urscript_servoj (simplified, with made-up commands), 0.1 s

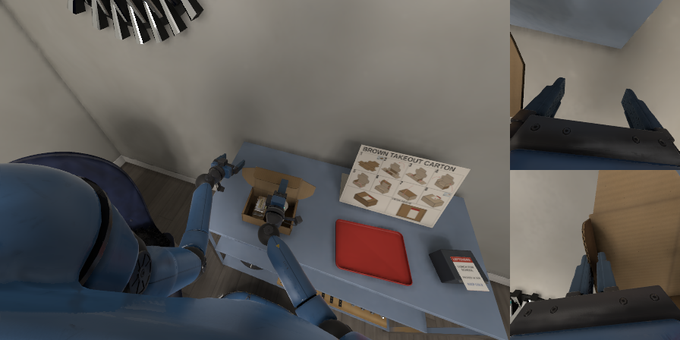R joints -47 6 80 -91 -45 4, 570 72 1023, 100 2 -3, -3 0 -100, 13. L joints 22 8 79 57 -33 -60, 663 344 962, 93 -11 -34, 10 99 -5, 94. Torso joints 782. Base. Head 20 52. Camera 100 26 1701, 58 21 -79, 34 -94 0
right: servoj([-0.8126, 0.1046, 1.3961, -1.5962, -0.7903, 0.0688])
right: rq_move(220)
left: servoj([0.3878, 0.1470, 1.3704, 0.9916, -0.5743, -1.0449])
left: rq_move(0)
set_torso([0.782])
set_base([0.000, 0.000, 0.0000])
set_head([0.3519, 0.9084])

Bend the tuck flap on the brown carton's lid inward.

right: servoj([-0.8021, 0.1530, 1.1968, -1.9487, -0.8501, 0.4175])
right: rq_move(233)
left: servoj([0.3878, 0.1478, 1.3689, 0.9926, -0.5742, -1.0459])
set_base([0.000, 0.000, 0.0001])
set_head([0.3529, 0.9084])
